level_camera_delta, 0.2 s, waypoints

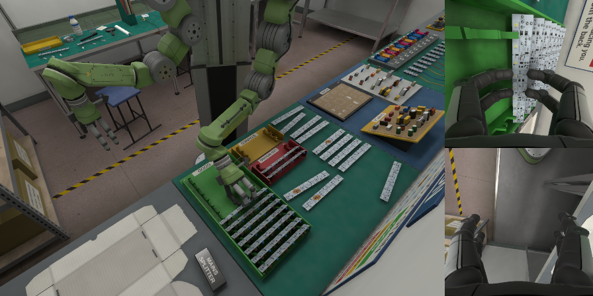R -478 583 607, 0 100 0, 78 0 -62, 126, tips 18 -74 147, 18 74 147, -18 74 147, -18 -74 147. L 54 708 384, 48 65 -59, 41 -76 -50, 20, tips 18 19 130, 18 -16 129, -18 -16 130, -18 18 131. Base. Camera 736, -3 74 67, 100 4 0

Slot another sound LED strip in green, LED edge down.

R500500500500499500500 L493476510500500500508t500503500i500496501m500496500r500503500 B500500500
